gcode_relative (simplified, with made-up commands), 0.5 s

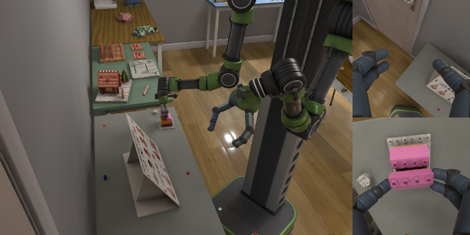R 238 -564 831, 0 0 -100, 54 84 0, 57, tips 0 -37 138, 12 37 139, -12 37 140. L 619 149 1308, 71 0 -71, 6 -100 6, 71, tips 0 44 145, 12 -44 146, -12 -44 146. Base. Camera 1168 528 1843, -56 -59 -59, -73 69 0

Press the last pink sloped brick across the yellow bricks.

T1 G91 G1 X0.2 Y-1.0 Z-13.4 A0.7 B-0.9 C-0.6 S42.1
